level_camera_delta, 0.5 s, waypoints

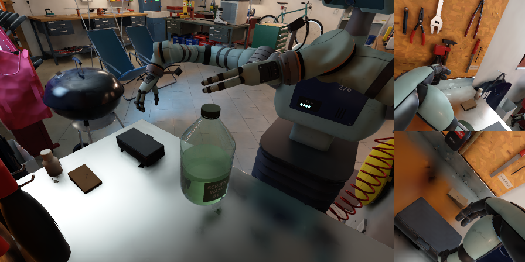R -166 363 689, 0 100 0, -62 0 -78, 55, tips 13 5 105, 18 73 105, 4 73 106. L 69 157 438, -60 45 66, 74 0 67, 81, tips 13 31 89, 18 -110 89, 3 -110 91. Camera 544, 2 56 82, 100 -4 0

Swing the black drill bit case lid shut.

done
